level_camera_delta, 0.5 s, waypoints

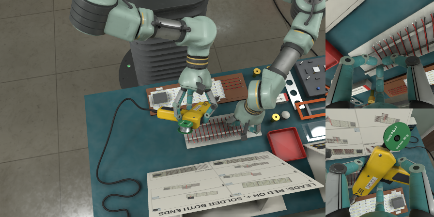R 72 776 299, -7 72 -69, -90 26 36, 63, tips 0 -42 146, 33 19 146, -34 20 146. L 260 929 328, 0 100 0, -98 0 -18, 13, tips 0 15 133, 12 -8 133, -13 -7 133. Base. Camera 951, -2 92 38, 100 2 0

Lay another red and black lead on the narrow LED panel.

R499499500500500500485t501529491i472471483m515489495 L503511501500500500501t500500500i500500500m499500500
